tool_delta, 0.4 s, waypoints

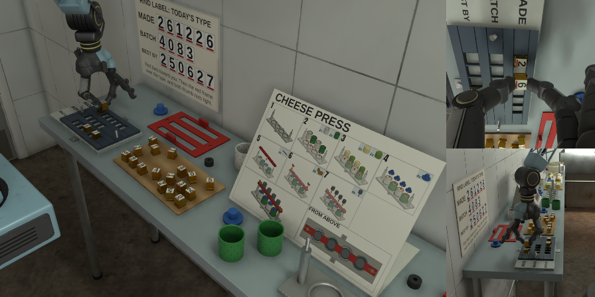R -384 662 1255, 4 100 3, 72 -4 69, 12, tips 0 -19 175, 30 106 171, 0 17 178, -30 94 177. Camera 735, 0 56 83, 100 -1 0

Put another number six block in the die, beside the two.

R500500503499501500488t500520491i500500500m500469485r500500500
